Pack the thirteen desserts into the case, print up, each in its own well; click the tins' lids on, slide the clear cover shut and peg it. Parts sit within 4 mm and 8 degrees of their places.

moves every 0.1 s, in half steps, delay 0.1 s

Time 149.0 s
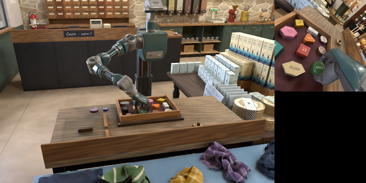C524 R509664541501600499600499504026t514518624i518574625m506545563r490543556l478542551e431607598

R502500503t505516497i498483496m500500499
R502506503t500506499i502494499m500499501r501500500l500499501
R502512503t496500500i504499500r501499501
Rt497499500i503501500
Rt499499500i503501500
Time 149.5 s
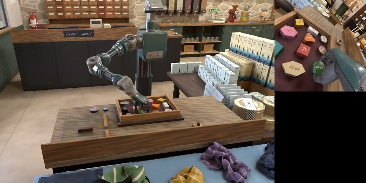C524 R509665541501600499600499503029t515517624i518576626m506545562r490543555l477542550e431608598

R501500502t500499500i501502500
R499496503t501494499i501506500m500500502r500500501l501500501e497492499
R499480503t501491499i498508500m500499506r500499502l500500503
R493460504498502501500t501495500i496506500m500498507r500498506l501499503
R471446515500508500500t501499501i496501500m500498508r500499504l501498506
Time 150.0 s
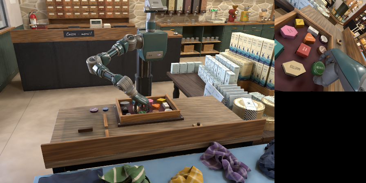C524 R509664541501600499600499504037t514511624i520582626m506545564r490542557l478541552e431606598

R445440526500514500500t501505501i496497500m500500507r499499508l501498507
R419458536500518500500i498496499l501499505
R406482545500520500500i499497500
R399496546500520500500t501516498i501485498m500500498r500500499l500500499
R399498546500520500500t500501500i500497500m500500501r501500500l500499500
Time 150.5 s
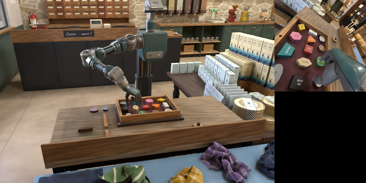C524 R493653548500600499600499491034t515513625i515581625m506544574r490540566l479539559e417596610

R399498546502520499500i500502500m500500501l500500501
R399498546502520499500m500500501r500500501l500500501
R398500544500520500500
R399502546500520500500
R406518542500518500500e488450558
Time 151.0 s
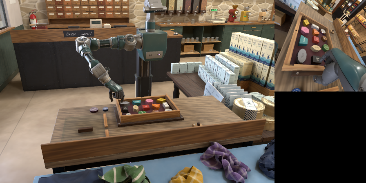C524 R466653560501600499596499473032t515514625i515580625m506543574r490540566l478539560e405578631

R419534536500516500500
R449542523501512502500
R476542514501506502500
R496526505
R501510502
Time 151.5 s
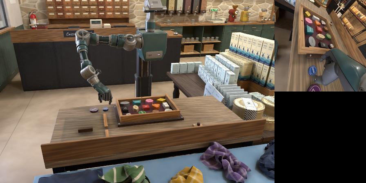C524 R449662567501600499592499461032t515514625i515580625m506543574r490540566l478539560e404571640

hold
hold
R504516502
R505534501t500504500i500497500
R503544501t500510500i500492500
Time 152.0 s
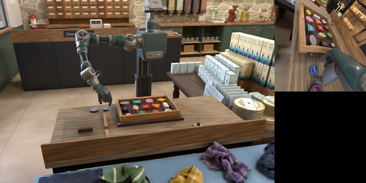C524 R449664567501600499592499461032t515514625i515580625m506543574r490540566l478539560e404572639

R501542502t500513500i500488500
R501526502t500504500i500495500
Rt500506499i500494499m500500499l501500499
Rt501514496i502486497m500500497r500500497l501500497
Rt502522493i503478494
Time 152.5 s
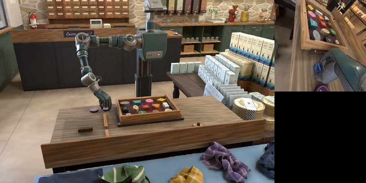C524 R449672567501600499592499461020t515523625i515572625m506543574r490540566l478539560e404576636

Rm500500497r500500497
Rt502522494i503477494m500500497r500500497l501500497
Ri502477493m500500497
Rm500500497r500500497
R504496502m500500497r500500497l500500498
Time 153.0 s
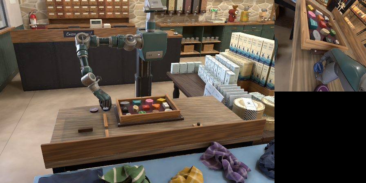C524 R449672567501600499592499461017t515525624i516571625m506543569r490540561l479539555e404576636

R503480501
R503458501m500500497r500501497l500501498
R510432497500502500500
R523416488
R548428467501504502500m500501498r499501499l500501499
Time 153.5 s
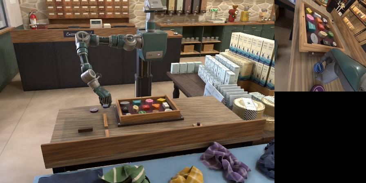C524 R449665566501600499592499461017t515525624i514570625m506544565r490541557l479540552e404572639

R572454448
R585482435500504500500
R587494432499506498500t501522494r500502499l500501499
R591500434500506500500
R592500436500506500500
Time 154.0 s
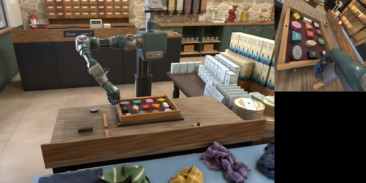C524 R467654553501600499590499457017t515525624i514570625m506544563r490542556l478541551e406581629

R589506438498506501500
R580514443497504499500
R556526462
R531530482498502501500
R512520497
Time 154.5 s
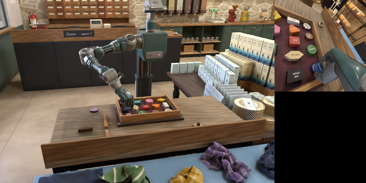C524 R487657537501600500589499454018t515525624i514570625m506544563r490543556l478542551e416597612

R504506502
hold
hold
R501508502501500497500
R499518503
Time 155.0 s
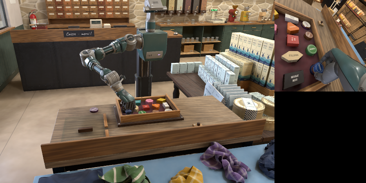C524 R489660537500600499588499453018t515525624i514570625m506544563r490543556l478542551e417599611

R499524503
R501520502
R502512503
hold
hold
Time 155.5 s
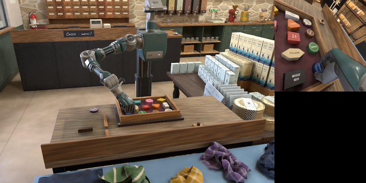C524 R488665537502600500588498453018t515525624i514570625m506544563r490543556l478542551e418600610

hold
R501502502t502527491i505474491
R501504502t504538484i507463484
R502506503t504539483i507462483
R502510503t505540483i506461483
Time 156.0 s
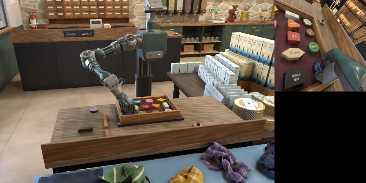C524 R488665537502600499588498453017t514525624i516570625m506544563r490543556l478542551e418600610

R502514503
R501516502
R501516502
hold
R501510502
R502502503
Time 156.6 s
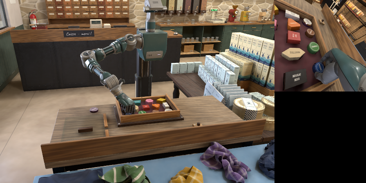C524 R488666537502600499588498453017t514525624i514570625m506544563r490543556l478542551e418601610

R502494503
R501488502
R501486502
hold
hold
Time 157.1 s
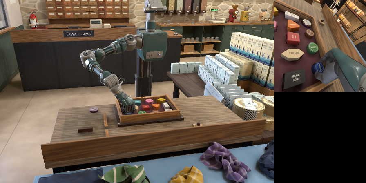C524 R488664536502600500588498453017t514526624i514570625m506544563r490543556l478542551e418600610

hold
R502506503t503531489i505469489
R502510503t501511498i502489498
R502508503t500499500i500501500
R501502502t500499500i500501500
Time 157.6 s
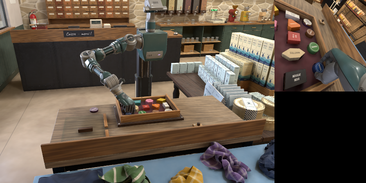C524 R488665537502600500588498453018t514524624i514571625m506544563r490543556l478542551e418601611

Rt500499500i500502500
R501496502t500499500i500502500
R502480503t500494500i500505500m500500502r500499501l500499501
R502456503t501494500m500499505r500499502
R496428505t501491500i501508500m500500506r500498506l501498505
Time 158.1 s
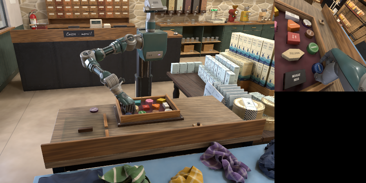C524 R488663537502600499588498453025t514520624i514576625m506544564r490542556l478541551e418600611

R487412510498500501500t501489500i501512500m500500506r500500505l501499504
R454428525493498504500t501488500i501513500m500500506r500499503
R421462543490496506500i500507500m500499505r500500502l500500502
R401486552490496506500r500500502
R400496555490496506500i500499500r500500502l500500502
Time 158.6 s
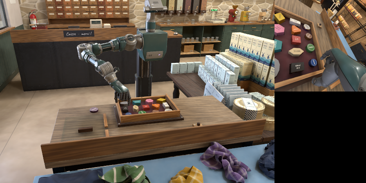C524 R476648542498600494589499455046t515506625i515590625m506543573r490541562l478540556e411590619

R402498554490496506500r500500502l500500502
R401498552489496504500r500500502e480432580
R399498553489496504500
R399498553488496507500r500499501l501500501
R399502553488494507500r500499501
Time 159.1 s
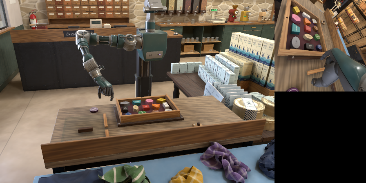C524 R449647556494598483591498458046t515505624i515589625m506543574r490541565l478540558e404571640

R404510550490494506500
R429542537491496505500l500499501
R460572524495498503500
R487574510
R497556502
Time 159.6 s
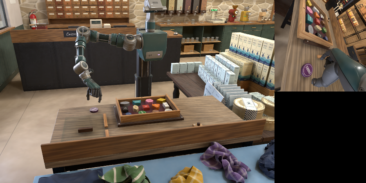C524 R430658565491597476592499461046t515505624i515589625m506543574r490540566l479539560e403567652

R503528501
R504508502
hold
hold
R501518502498500501500
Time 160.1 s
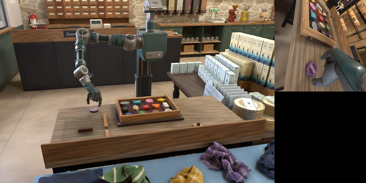C524 R430663565491597476592499461046t515505624i515589625m506543574r490540566l479539560e403570650

R501536502497500502500t500502500i500497500
R501546502t500508500i500491500
R503540501t500512500i500487500
R504526502t500511500i500494500
Rt499503500i500495500
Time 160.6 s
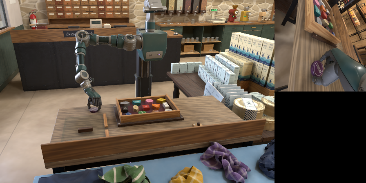C524 R430672565490596474592499461034t515512625i515580625m506543574r490540566l479539560e403573646

Rt500506499i501493499l500500499
Rt502514499i502483498m500500497r500500497l501500497
Rt503522497i503477496
Rt502522497m500500497r500500497
R501500502t502525495i502476495m500500497r500500497l501501497
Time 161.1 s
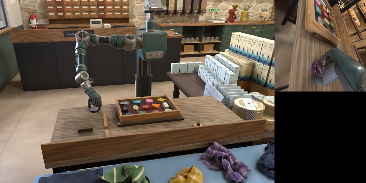C524 R430672565490596474592499461032t515513624i515577625m506543571r490540563l479539557e403573646

Rm500500497
R501498502m500500497r500500497
R501482502t502524496m500500497r500500497l500500498
R504458500
R513430499500494500500m500500497r500501497l500500498
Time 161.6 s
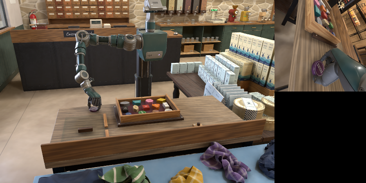C524 R430670565490596474592499461031t515514624i514578625m506543567r490540559l479540554e403573647

R528414500500488500500
R558428496500478500500
R587456490500470500500m500501498r499501499l500501499
R606482486500466500500
R612494485500466500500
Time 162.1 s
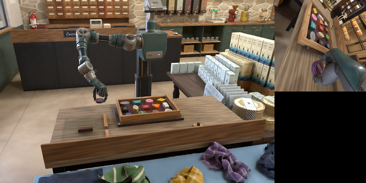C524 R444654563494596473598499478032t515514624i514578625m506544563r490541557l479540552e403569649

R613498486500466500500m500501499r500502499l500501499
R614500488500466500500
R612500489502466499500
R612498489502466499500
R611498487500466500500
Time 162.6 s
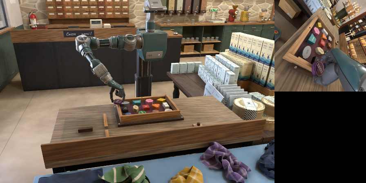C524 R473654559503596473600500509032t515514624i514578625m506545562r490543556l478542551e405579633

R611500487500466500500
R611500487499468498500
R612498489499468498500
R612498489500466500500
R611498487498466501500
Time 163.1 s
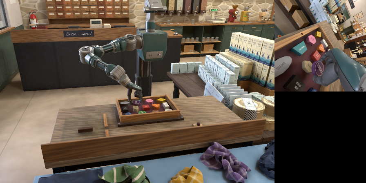C524 R503654556511596475592499538032t515514624i514577625m506545562r490543556l478542551e415594612

R612500489500466500500e578536421
R612498489500466500500e588528422
R612498489500466500500e596524427
R609500488500468500500
R608506489500468500500
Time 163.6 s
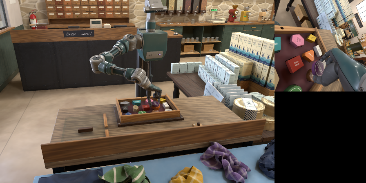C524 R532654552518596480576500565032t515514624i514577625m506545562r490543556l478542551e438603590

R599514490498470501500
R571522495497478499500
R538528498499488498500
R513520502
hold
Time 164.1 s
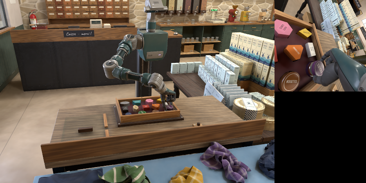C524 R551660550522596484562499579032t515514624i514577625m506545562r490543556l478542551e460608580

R501500502498500501500
hold
hold
R502508503
R500518504501500497500
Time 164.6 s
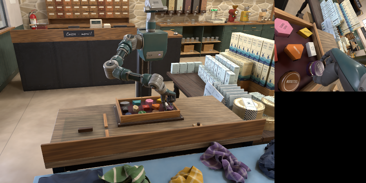C524 R551660550521596483562500579032t515514624i514577625m506545562r490543556l478542551e461609580

R500524504
R499522503
hold
R502504503
hold
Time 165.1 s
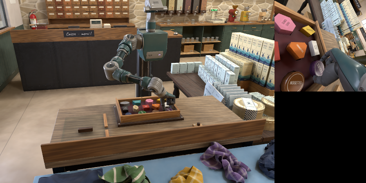C524 R551665550523596484562499579032t515514624i514577625m506545562r490543556l478542551e461611581

hold
R502502503t501529494i504471493m500500501
R502506503t503541488i506460486
R501508502t503542487i506459485e503500498
R501510502t504544486i506457484e503500498
R499514503e503502498
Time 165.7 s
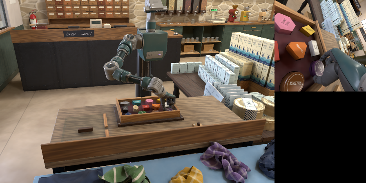C524 R551665550523596484562499579031t513515624i518577625m506545563r490543556l478542551e461611581

R499518503
R501518502t508543486
hold
R502510503
R502502503
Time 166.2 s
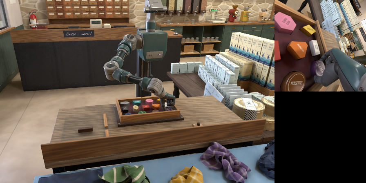C524 R551666550523596483562499579031t512515624i516577625m506545563r490543556l478542551e461611581

R501494502
R501486502t508543486
R502486503
R500490504
hold
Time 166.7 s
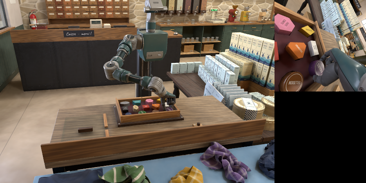C524 R551664550522596484562499579031t516515624i516577625m506545563r490543556l478542551e461611581

hold
hold
Re506518506
Re510538513
R502500503e515548517
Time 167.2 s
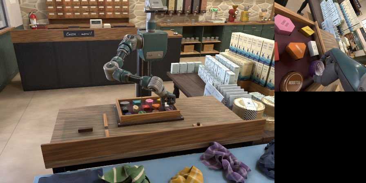C524 R551664550523596484562499579031t516515624i516577625m506545563r490543556l478542551e461612581

Re517548518
Re520546518
Re523546519
Re526546520
Re524536516
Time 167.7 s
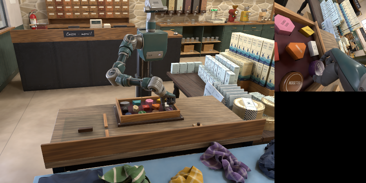C524 R551664550523596484562499579031t516515624i516577625m506545563r490543556l478542551e465624586

hold
hold
hold
R500506504t502523496i502477495
R500512504t500499500i500499500
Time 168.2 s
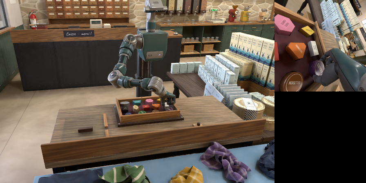C524 R551664550523596483562499579031t516515624i516577625m506545563r490543556l478542551e467629588

Ri500501500
Rt500499500i500502500
R501500502t501499500i501502500
R501498502t501499500i501502500
R501482502t500493500i500508500m500499504r500498504l500499503
R501462502t499494500m500500506r500499503
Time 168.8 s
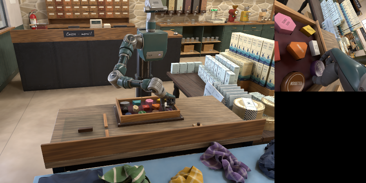C524 R551665550522596484562499579037t516511624i516581625m506545563r490543556l478541551e467629589

R501436502t499497500i499504500m500500506r500498507l501498506
R504416502m500500506l500499504
R503404501m500499505r500500504l500500502
R501408502i500499500m500499504r500500502l500500502
R501426502t500501500r500500502
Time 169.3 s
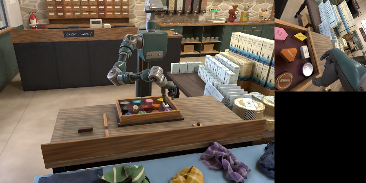C524 R551646550523596483562499579043t515507624i515586625m506544573r490541563l478540557e467623585

R502450503
R502474503r500500502l501500502
Rr500499501
hold
hold
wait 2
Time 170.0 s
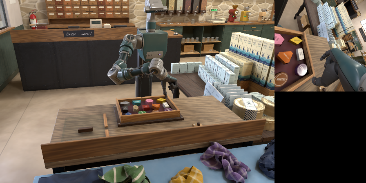C524 R551637550523596483562499579042t515508624i515586625m506543574r490540566l479539560e468619582

R502500503
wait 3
R498500501502504503500
R493504497504508507500
R486506492504514511500
R478508487506522515500
R474510483507530519500
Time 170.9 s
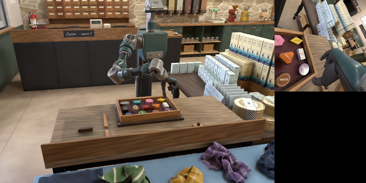C524 R549638549517597485566500575042t515508624i515586625m506543574r490540566l479539560e468619582

R467512480509536523500
R462512476510542524500e483480494
R455514471510548529500e479478496
R448512468511556531500e479478496
R444512468511562531500e480480498
